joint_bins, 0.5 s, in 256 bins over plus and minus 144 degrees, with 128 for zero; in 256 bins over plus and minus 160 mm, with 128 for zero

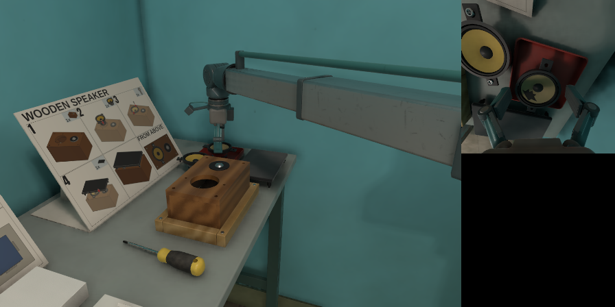R joints 39 87 285 285 0 -87 -57, 852 -645 51, 1 0 -100, 32 -95 0, 94. Torso joints 620. Base. Camera 438 286 466, 34 -85 -40, -93 -37 -1

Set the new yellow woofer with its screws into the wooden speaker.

125 130 121 121 128 126 129 249 128 128 128 128
